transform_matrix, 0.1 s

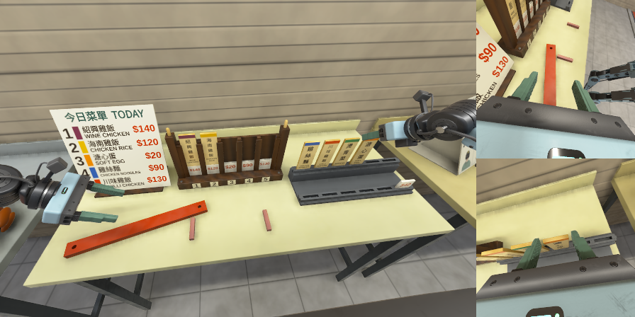R 599 -515 1001, 69 0 -72, 0 -100 0, 60. L 468 284 941, 9 -79 -61, -99 -11 0, 69. Base. Head -7 44. Camera 172 -9 1364, 71 -8 -69, -11 -99 0
right matrix: 0.721 0.003 0.693 0.599 0.003 -1.000 0.001 -0.515 0.693 0.001 -0.721 1.001; gripper: 0.060
left matrix: 0.062 -0.994 0.087 0.468 -0.609 -0.107 -0.786 0.284 0.790 -0.004 -0.612 0.941; gripper: 0.069
base: 0.000 0.000 0.000
head: -0.113 0.768

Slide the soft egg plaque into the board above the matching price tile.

right matrix: 0.719 0.002 0.695 0.605 0.003 -1.000 -0.001 -0.514 0.695 0.003 -0.719 0.986
left matrix: 0.062 -0.994 0.087 0.468 -0.609 -0.107 -0.786 0.284 0.791 -0.004 -0.612 0.941
